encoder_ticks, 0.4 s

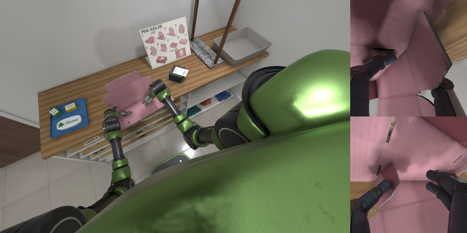R joints -9 10 100 -9 -77 -106, 603 -87 866, 22 53 -82, -61 73 31, 60, tips 0 -39 145, 12 37 147, -12 37 147. L joints -8 1 93 -24 -24 -111, 651 114 835, 60 -42 -68, 76 56 33, 42, tips 0 8 147, 12 -29 147, -12 -73 148. Torso joints 609. Base. Camera 84 -30 1594, 38 -21 -90, -48 -87 0
1947,2158,3189,1949,1177,839,60,0,-39,145,12,37,147,-12,37,147,1960,2056,3108,1780,1777,779,42,0,8,147,12,-29,147,-12,-73,148,609,0,0,2048

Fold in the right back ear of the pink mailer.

1901,2217,3109,1935,1171,969,58,0,-38,145,12,38,147,-12,37,147,1957,2055,3092,1726,1793,820,40,0,5,146,12,-37,149,-12,-68,150,609,0,0,2048
